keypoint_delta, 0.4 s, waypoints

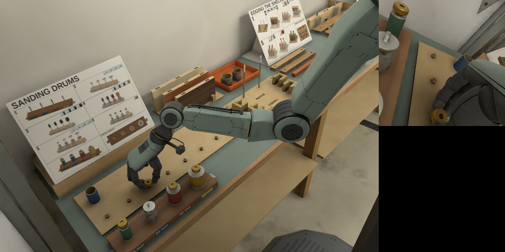R -211 777 677, 0 100 0, -95 0 -31, 19, tips 19 36 149, 30 74 150, 8 75 150, -13 51 67. Base. Camera 815, -6 63 77, 100 9 0

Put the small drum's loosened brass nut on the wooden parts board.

R500500500504500502496500498t501500500i500501501m500501500r500500500 B500500500
